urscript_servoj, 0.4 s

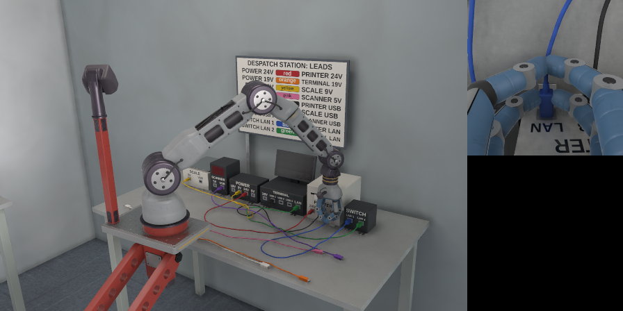R joints 43 52 87 0 42 -127, 731 -433 848, -1 0 -100, 9 100 0, 0, tips 18 -3 145, 18 6 146, -18 13 146, -18 -11 146. Torso joints 441. Base. Camera -838 -1025 1661, 79 52 -31, 54 -84 -4
servoj([0.7494, 0.9001, 1.5133, -0.0074, 0.7403, -2.2234])
rq_move(255)
set_thumb([0.018, -0.003, 0.145])
set_index([0.018, 0.006, 0.146])
set_middle([-0.018, 0.013, 0.146])
set_ring([-0.018, -0.011, 0.146])
set_torso([0.441])
set_base([0.000, 0.000, 0.0000])

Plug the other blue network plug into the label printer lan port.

servoj([0.7486, 0.8968, 1.5195, -0.0043, 0.7302, -2.2253])
rq_move(219)
set_thumb([0.019, -0.018, 0.147])
set_index([0.018, 0.018, 0.147])
set_middle([-0.018, 0.019, 0.147])
set_ring([-0.018, -0.019, 0.147])
set_base([0.000, 0.000, 0.0003])
